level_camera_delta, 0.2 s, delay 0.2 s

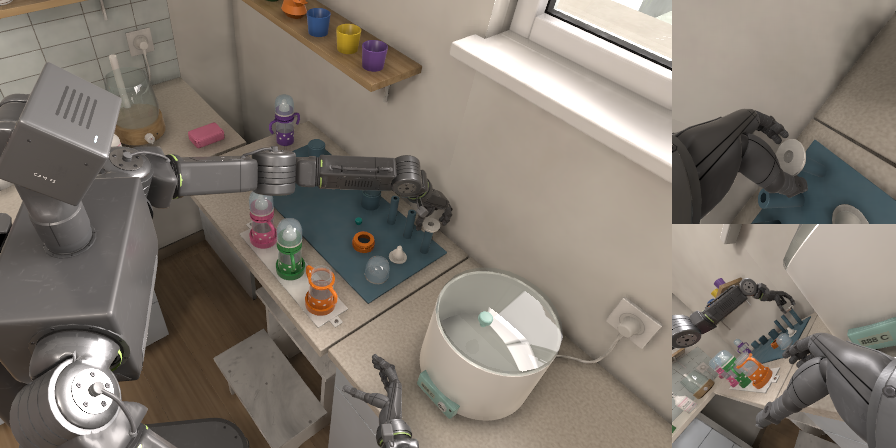R 101 937 494, -73 13 67, 67 0 74, 76, tips 13 -5 105, 18 83 105, 3 84 105, -10 84 102, -24 84 88. L 287 915 899, 0 100 0, -92 0 -39, 57, tips 13 -4 105, 20 -74 106, 5 -74 105, -8 -34 55, -18 -33 51. Base. Camera 1028, 4 72 69, 100 -5 0

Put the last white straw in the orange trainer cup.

R500500500500500500499t500500500m500501500r500500500l500500500 L500500500500501500470t500487500i500516500m500515500r500500499l500500500 B500500500
